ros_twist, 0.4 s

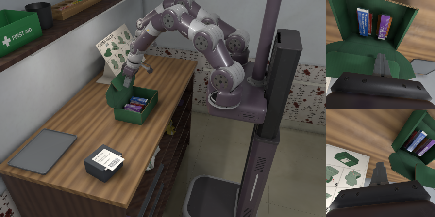R 627 -210 189, 20 20 -96, -58 81 5, 0. L 571 36 185, 34 0 -94, 1 100 1, 0. Base. Camera 0 1164 908, 26 -78 -57, -95 -31 -1

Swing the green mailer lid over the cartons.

right_twist: {linear: {x: 0.000, y: 0.000, z: 0.000}, angular: {x: 0.00, y: 0.00, z: 0.00}}
right_gripper: {position: 0.000}
left_twist: {linear: {x: -0.045, y: 0.008, z: -0.008}, angular: {x: -0.01, y: 0.03, z: -0.02}}
left_gripper: {position: 0.000}
cmd_vel: {linear: {x: 0.000, y: 0.000}, angular: {z: 0.000}}
